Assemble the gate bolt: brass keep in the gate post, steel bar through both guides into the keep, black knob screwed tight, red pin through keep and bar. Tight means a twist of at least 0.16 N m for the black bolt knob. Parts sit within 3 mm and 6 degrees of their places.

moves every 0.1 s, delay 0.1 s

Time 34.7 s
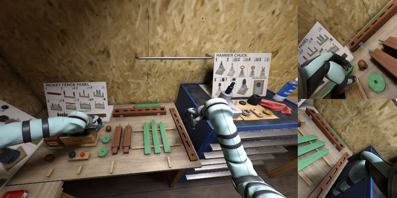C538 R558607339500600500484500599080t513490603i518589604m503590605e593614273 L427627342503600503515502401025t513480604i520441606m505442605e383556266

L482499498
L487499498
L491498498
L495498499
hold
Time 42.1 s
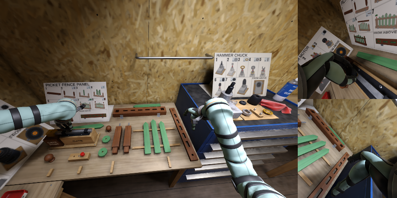C538 R558607339500600500484500599080t513490603i518589604m503590605e593614273 L391619334500600500598500481021t514480604i521446605m505446605e384548267

hold
hold
L500499499500513500500
L500499499500527500500
L500499499500538500500
L500499499500546500500
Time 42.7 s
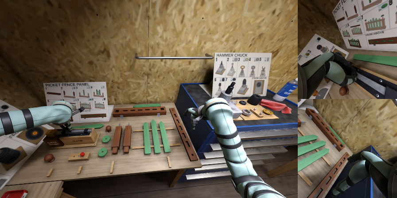C538 R558607339500600500484500599080t513490603i518589604m503590605e593614273 L391619335500600500585500448021t515480604i521446605m505447605e379548259

L501500499500550500500t499484496i498510497
L501500499501550499500e487496473
L501500499501549499500
L501500499500547499500
L500500499500544499500
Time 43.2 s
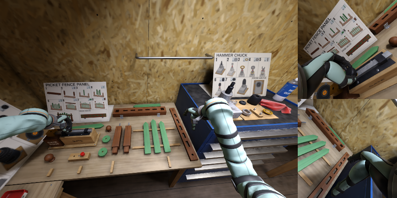C538 R558607340500600500484500599080t513490603i518589604m503590605e593614273 L391619335500600499509499400021t514479604i520446605m505446605e372546247

L500500499501540499500
L500500500501540500500e499523501
L500499500500545500500
L500499498500549499500
L501499499500551498500
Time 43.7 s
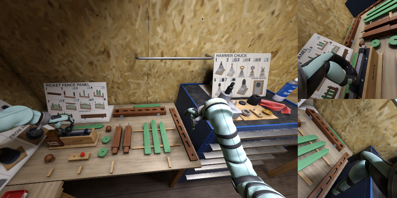C538 R558607340500600500484500599080t513490603i518589604m503590605e593614273 L391620335499600500441499420021t514479604i520446606m505446605e372554247

L501499500500549498500
L502498500500543499500e525524537
L502498499500534500500t498485496i498511497
L501499498500518500500e515511519
hold
